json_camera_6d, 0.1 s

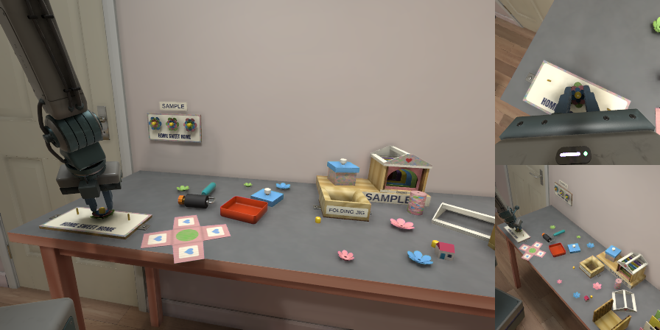R -355 96 590, -18 73 66, 94 -8 34, 23. Base. Camera 294, 2 -96 -26
{"arm": {"position": [-0.355, 0.096, 0.590], "rotation": [-0.295, -0.683, 0.668, 0.938, -0.075, 0.338], "gripper": 0.023}, "base": [0.000, 0.000, 0.000]}

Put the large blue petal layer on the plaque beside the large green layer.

{"arm": {"position": [-0.356, 0.092, 0.588], "rotation": [-0.296, -0.682, 0.669, 0.938, -0.076, 0.338], "gripper": 0.023}, "base": [0.000, 0.000, 0.000]}
